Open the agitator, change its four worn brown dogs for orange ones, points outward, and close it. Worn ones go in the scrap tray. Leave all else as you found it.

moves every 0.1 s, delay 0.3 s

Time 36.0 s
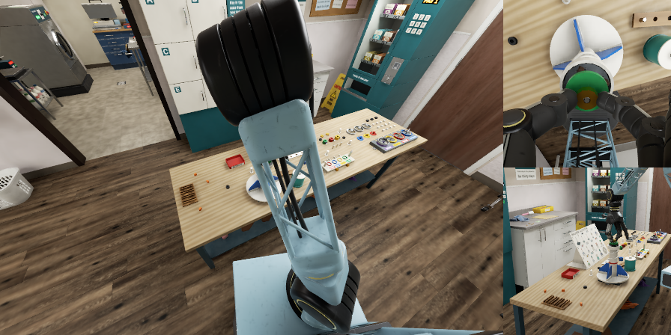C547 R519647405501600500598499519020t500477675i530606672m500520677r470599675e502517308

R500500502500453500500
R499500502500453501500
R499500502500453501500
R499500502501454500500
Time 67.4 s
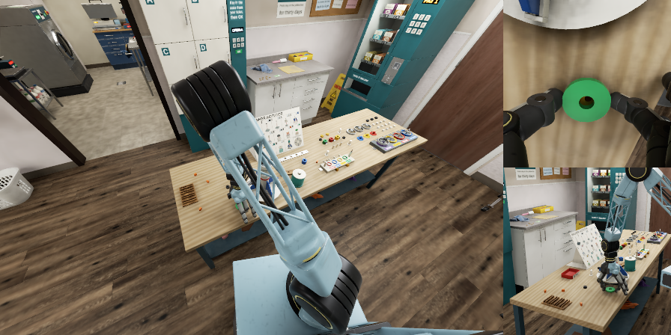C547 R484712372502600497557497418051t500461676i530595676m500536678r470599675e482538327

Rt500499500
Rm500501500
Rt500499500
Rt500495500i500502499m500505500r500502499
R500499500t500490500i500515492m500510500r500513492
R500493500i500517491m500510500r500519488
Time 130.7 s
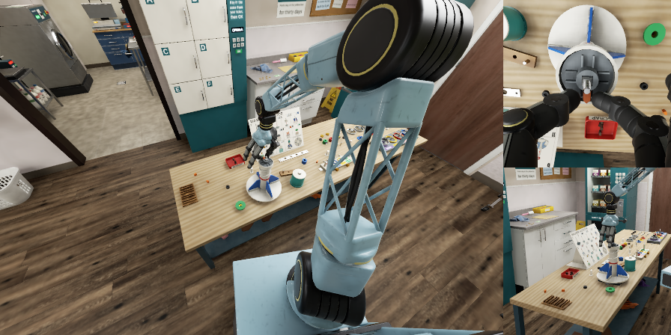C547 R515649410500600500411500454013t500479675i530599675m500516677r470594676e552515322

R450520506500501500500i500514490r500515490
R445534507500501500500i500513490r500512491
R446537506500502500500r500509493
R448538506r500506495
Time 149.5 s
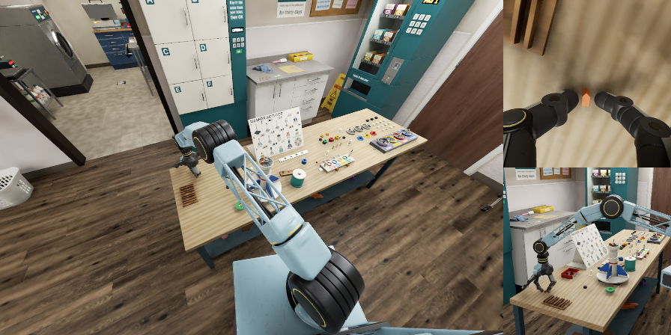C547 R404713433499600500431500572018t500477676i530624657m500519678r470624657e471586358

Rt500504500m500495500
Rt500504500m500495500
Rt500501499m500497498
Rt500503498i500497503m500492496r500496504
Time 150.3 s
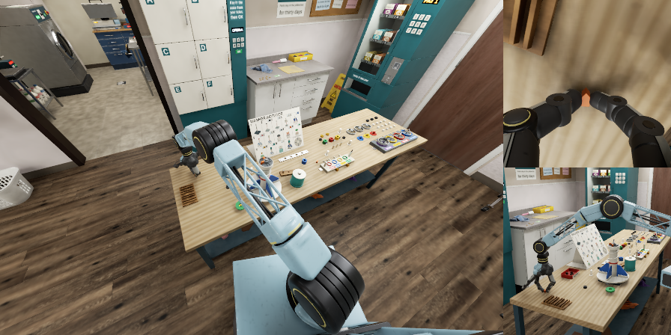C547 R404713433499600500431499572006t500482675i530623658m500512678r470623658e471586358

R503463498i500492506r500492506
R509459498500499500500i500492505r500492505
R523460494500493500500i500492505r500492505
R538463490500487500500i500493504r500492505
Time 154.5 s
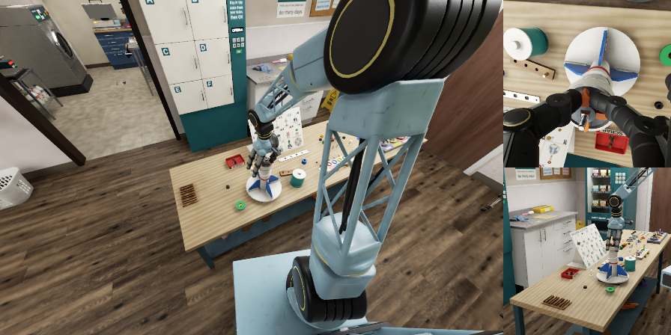C547 R520651399516598509413519455005t500483675i530599675m500511677r470599675e541510310

R497500500500505500500
R497500500500506500500
R499501501500505501500
R501501500499502502500
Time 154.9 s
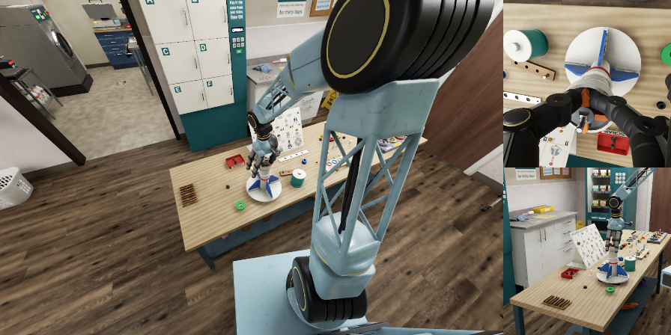C547 R520652399517598509412519457005t500483675i530599675m500511677r470599675e540510310

R502502501498498505500
R503502501497495508500
R505502502495494510500
R505502501495494510500
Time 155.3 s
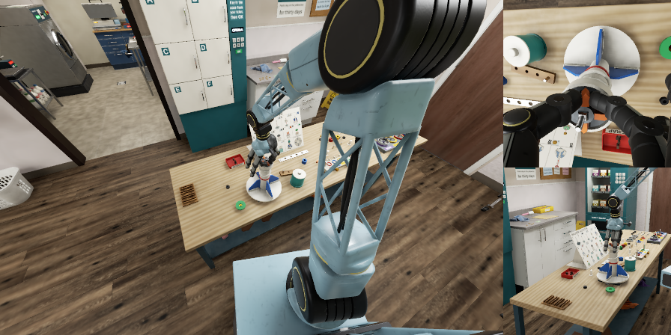C547 R519652399517598507409518463005t500483675i530599675m500511677r470599675e540510311

R503502502496496507500
hold
hold
hold
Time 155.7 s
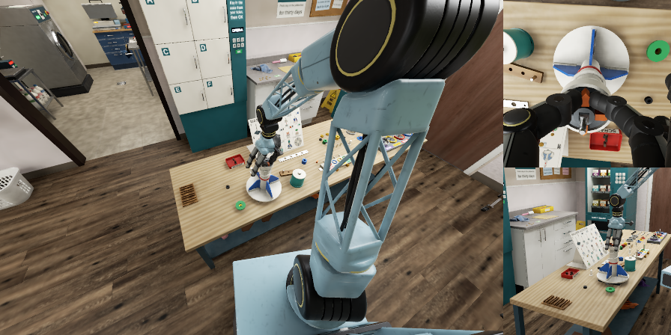C547 R520653400504600502411504455005t500483675i530599675m500511677r470599675e545511313

Rt500505498m500493497
R500500500500499500500t500502499m500498499
Rt500499500m500501500
hold
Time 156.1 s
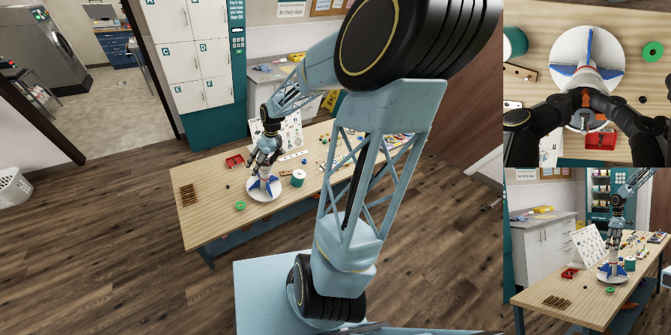C547 R521653400501600500411501454005t500483675i530599675m500511677r470599675e546511314

Rt500499500
Rt500498500m500501500
Rt500496500m500502500
R501498499m500503500
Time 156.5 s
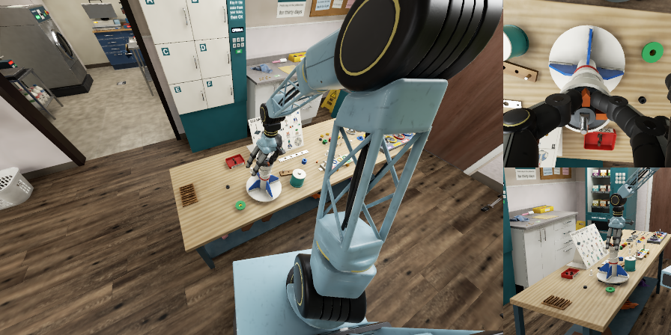C547 R521653400501600500412501453008t500482675i530599675m500513678r470599675e547511314

R501487499t500496501
R502474501t500496501
R510467506500499501500t500494501i500509495m500506500r500508495
R521469514500497501500t500494500i500514491m500508500r500514491
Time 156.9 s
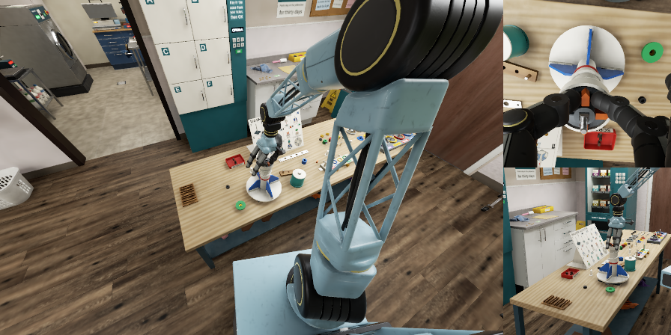C547 R521653400501600500412501453010t500480675i530599675m500515678r470599675e547511313

R537482524499494501500t500496500i500518488r500515490
R548495532499493501500t500499500i500517488r500515489
R554504536499492501500i500512490r500513490
R555508536500492500500i500507494
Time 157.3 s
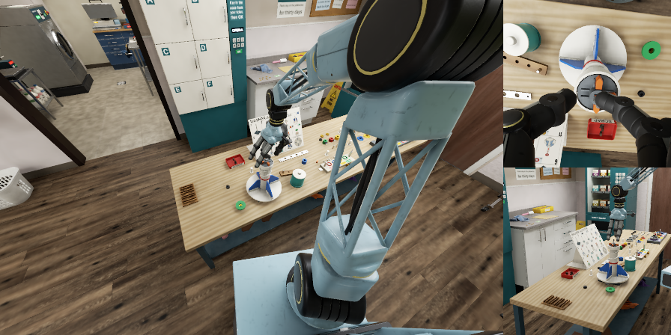C547 R527640404500600501413501450024t500474675i530608670m500521678r470608669e548509308

R552516534500492500500i500504496
R550526532500493500500r500502498
R548534531501493499500
R545537529501493499500r500501499
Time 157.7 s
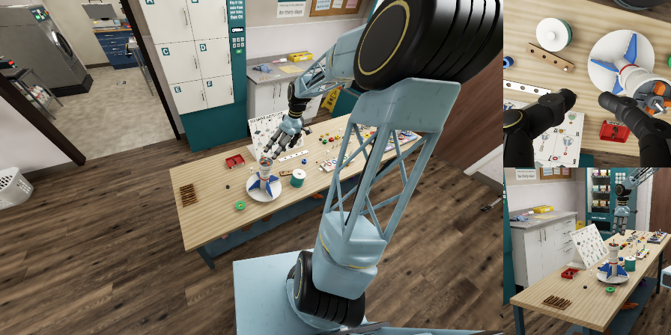C547 R549641419499600499420499440026t500474675i530622659m500524678r470623659e556513318

R543538528501494499500i500501500
R544540529501494499500
R544540529501494500500
R543539529501493500500e523533532
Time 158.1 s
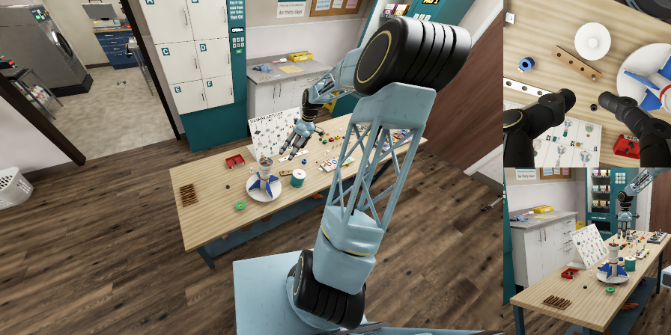C547 R567653430499600498426498433026t500474675i530624657m500524678r470624657e567523333

R543539529502493499500e522535530
R542539529502493499500
R543540529501494499500
R544539529501494499500
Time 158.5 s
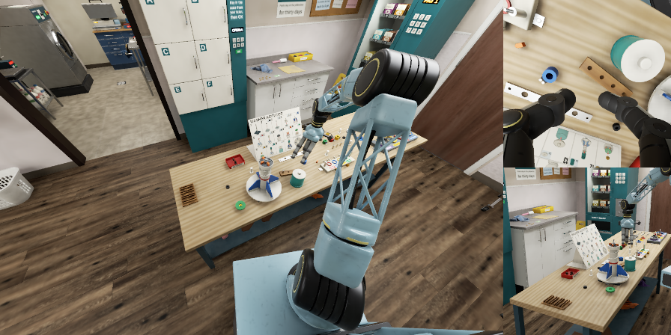C547 R585670442498600498432497426026t500474675i530625657m500524678r470625657e578537348

R542539528501494500500
R539536526501494500500
R529530520501495499500
R517521513
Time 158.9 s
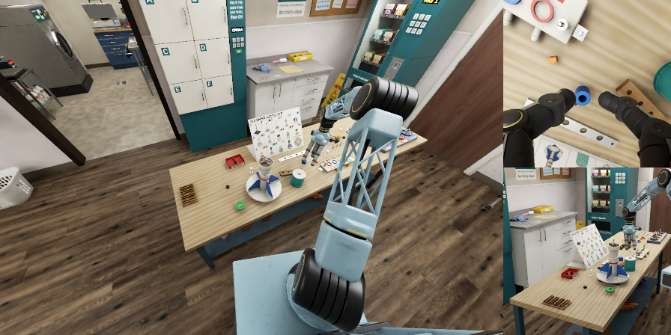C547 R606689456499600498441498419026t500474675i530625657m500524678r470625657e589555360

R507511507502499499500
R503505503
hold
hold
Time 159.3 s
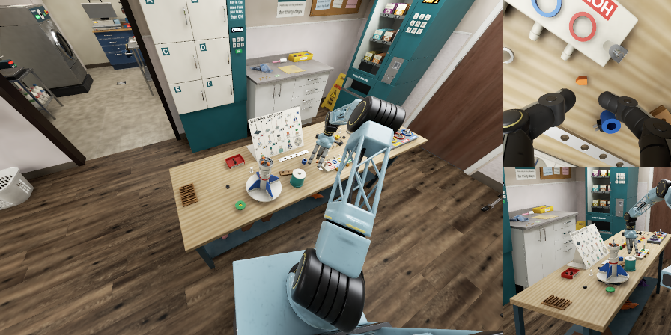C547 R617699463499600498446498416026t500474675i530625657m500524678r470625657e596571367

hold
hold
R500509502500497500500
R500517503500494500500
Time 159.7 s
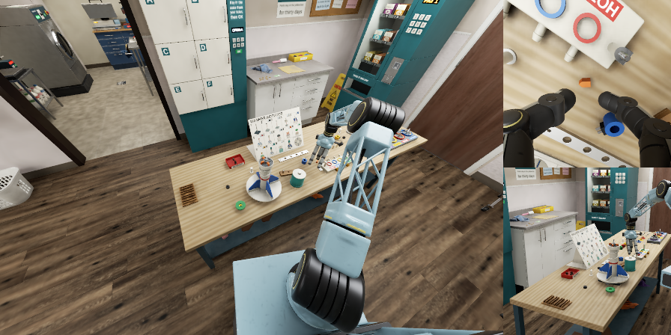C547 R618701464499600499446499416026t500474675i530625657m500524678r470625657e597572367

R500522502
R499521500
R499519500
R500518500
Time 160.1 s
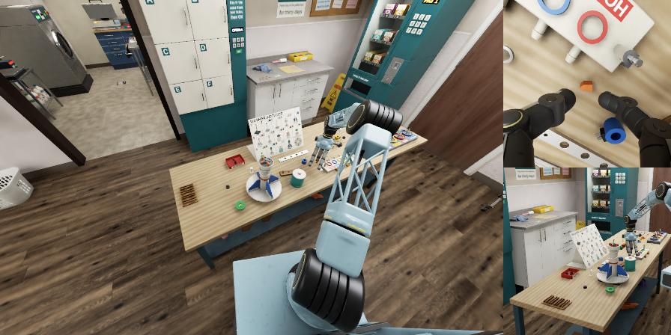C547 R618704465499600499449499414026t500474675i530625657m500524678r470625657e598575368

R500511500
hold
Rt500499501
R500502499
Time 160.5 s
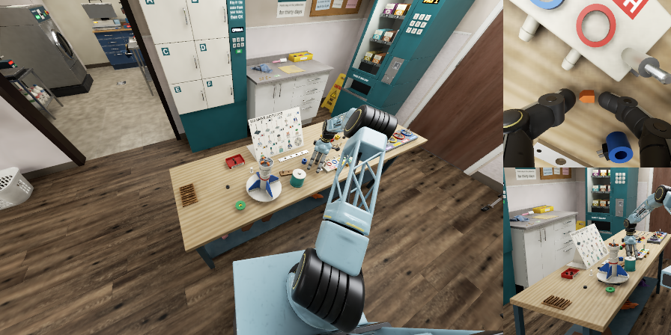C547 R618713465499600499450499413026t500474675i530625657m500524678r470625657e598580370

hold
R500501499
Rt500500501m500499500
R500500499t500504500m500496500
hold
R500501499t500505500m500496500
Rt500505500m500496500
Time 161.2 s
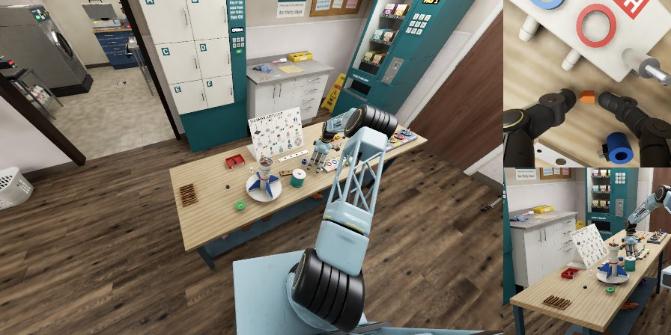C547 R618713465500600500450500413026t500474676i530625657m500524678r470625657e599580370

Rm500496500
Rt500505500m500496500
Rt500502499m500497499r500499501
Rt500505498i500497503m500493497r500495504
Rt500507497i500493506m500489495r500493506
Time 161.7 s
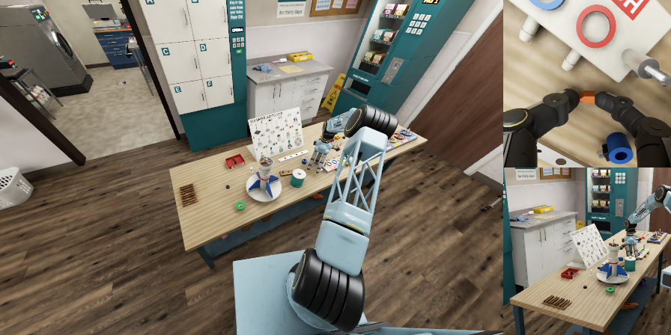C547 R618713465500600500450500413016t500479676i530625657m500519678r470625657e599580370

Ri500492506r500492506
R500498499t500508497i500492506m500489496r500492506
R500495499i500492506r500492506
R500491500i500492505r500492505
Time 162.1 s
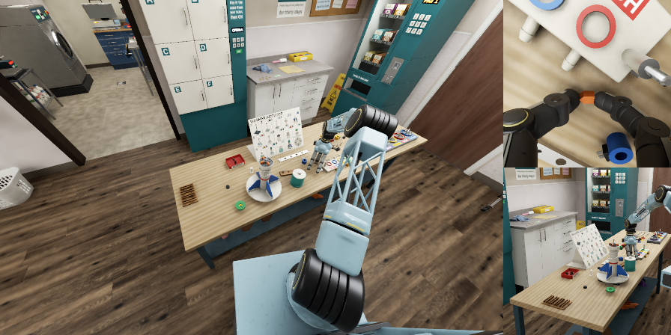C547 R618713465500600500450500413014t500480676i530621661m500517677r470620661e599580370

R500487500i500492505r500492505
R500481500i500492505r500492505
R500476500i500492505r500492505
R500474500i500492505r500492505
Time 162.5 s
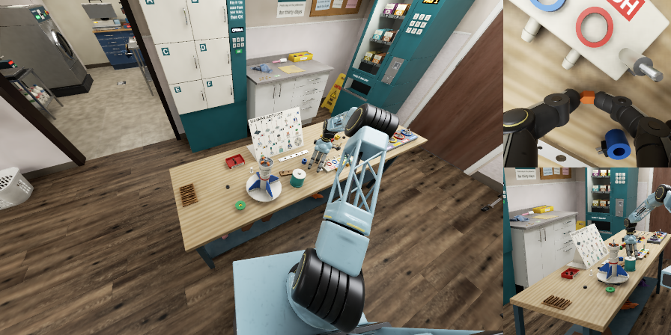C547 R618710465500600500450499413014t500480675i530610668m500517677r470610668e598579370

R500476500i500492504r500491504
R500485500
hold
Ri500497501r500498501
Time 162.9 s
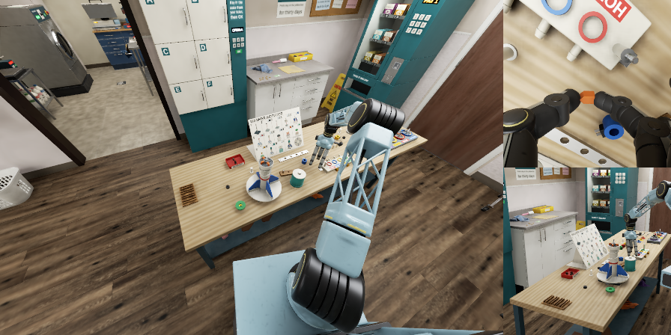C547 R618701465500600500450500413014t500480675i530601674m500517677r470600674e598573367

hold
R500499499500501500500
R500495498500507500500
R499490496500516500500
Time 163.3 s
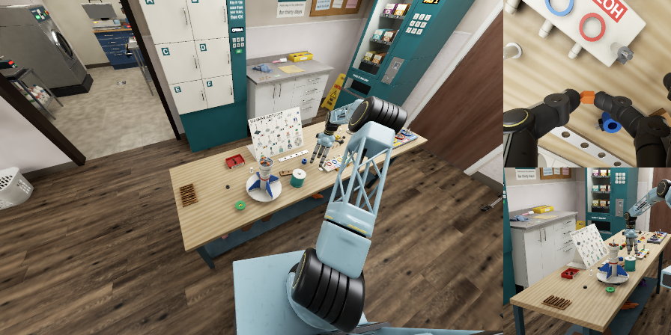C547 R618698465499600500450499413014t500480675i530596676m500517677r470595676e598571366

R498487494500528500500e486485499
R497486491500538500500
R497486490500545500500
R498487488499547500500
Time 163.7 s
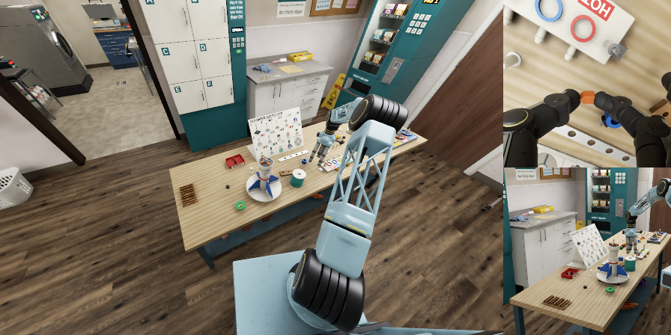C547 R618696464499600500437499423014t500480675i530595676m500517677r470594676e596569366

R498488488499547500500
R497490488500547500500
R498493488500547500500
R498496490499547500500
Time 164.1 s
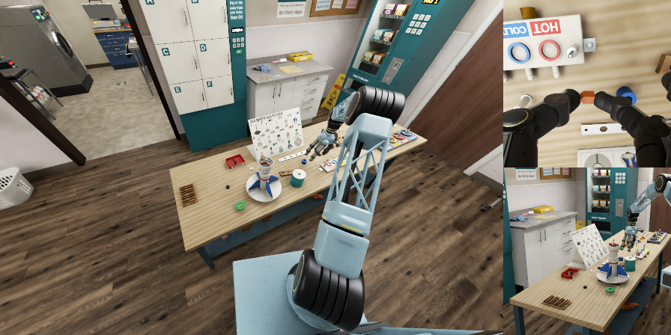C547 R617690459499600500403499478014t500480675i530595676m500517677r470594676e589562365

R498498491499547500500
R498498492500547499500e476493502
R498497491500547499500e475494503
R497499490500547500500e477495503
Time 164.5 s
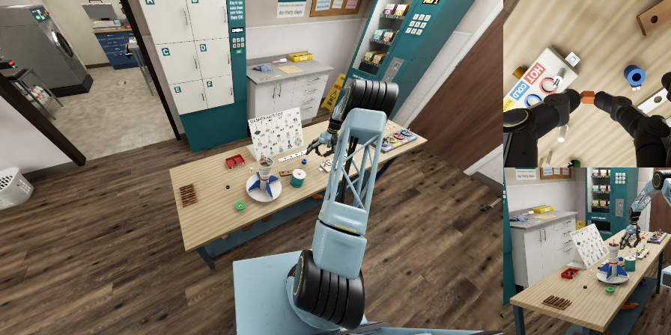C547 R616688454499600500411499546014t500480675i530595676m500517677r470594676e581556364

R498500490500547500500e478496502
R498500490500548500500e478497502
R497500490500548500500e478498503
R497500489499547500500e478499503
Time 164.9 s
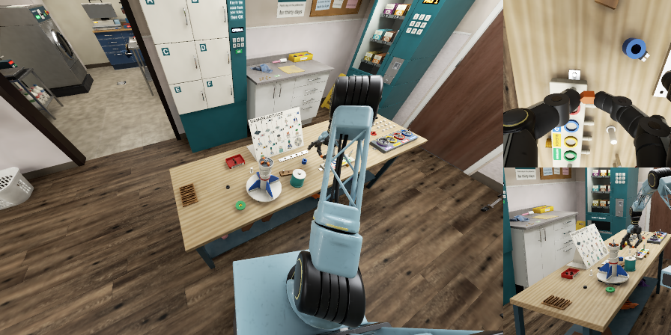C547 R615687450500600501462499592014t500480675i530595676m500517677r470594676e572553365

R498501489500547500500e478500504
R498502490500547500500
R497502490500547500500
R497503490500547500500
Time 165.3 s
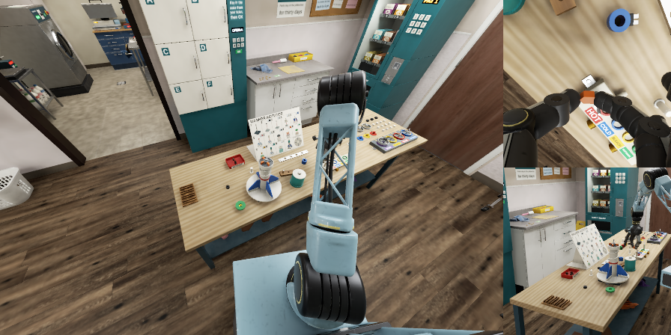C547 R614687446500600501531499595014t500480675i530595676m500517677r470594676e562552366

R497504490500547500500
R498504489500547500500
R498505489499547500500e477509506
R498505490500548500500e477511507
